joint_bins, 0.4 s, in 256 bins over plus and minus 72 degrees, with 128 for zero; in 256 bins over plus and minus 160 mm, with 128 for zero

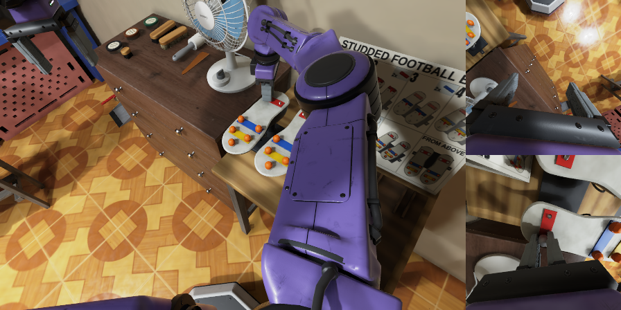R joints 94 30 64 44 -43 -90 -31, 661 -335 168, 0 0 -100, -93 37 0, 18. L joints 140 -3 23 61 17 -97 51, 588 100 417, 0 0 -100, 0 100 0, 94. Torso joints 809. Base. Camera 111 -238 681, 56 5 -83, -10 -99 -13

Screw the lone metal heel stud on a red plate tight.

131 127 118 129 134 133 210 0 128 128 128 128 128 129 128 255 130 128 128 128
